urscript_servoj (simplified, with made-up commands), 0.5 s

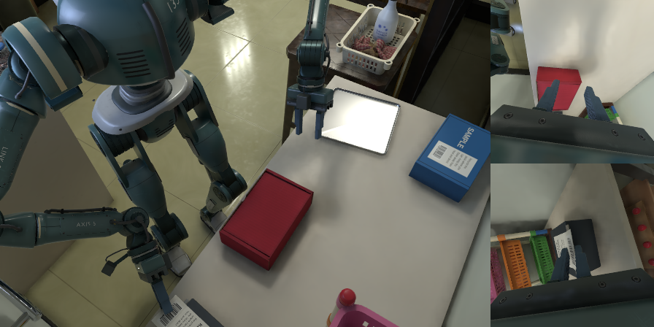R joints 54 56 -108 112 -16 -73 15, 453 -297 808, 81 -24 -53, -56 -8 -82, 12. L joints 59 82 -86 131 61 -47 -19, 363 255 896, 34 -30 -89, 92 28 25, 46. Torso joints 434. Base. Camera 796 -312 1734, -46 36 -81, 66 75 -4
right: servoj([0.9386, 0.9807, -1.8907, 1.9573, -0.2716, -1.2713, 0.2576])
right: rq_move(227)
left: servoj([1.0273, 1.4230, -1.5082, 2.2904, 1.0635, -0.8183, -0.3378])
left: rq_move(148)
set_torso([0.434])
set_base([0.000, 0.000, 0.0000])

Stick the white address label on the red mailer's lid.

right: servoj([0.9386, 0.9809, -1.8904, 1.9558, -0.2711, -1.2692, 0.2578])
right: rq_move(254)
left: servoj([1.0279, 1.4211, -1.5078, 2.2894, 1.0641, -0.8197, -0.3375])
set_base([0.000, 0.000, 0.0001])
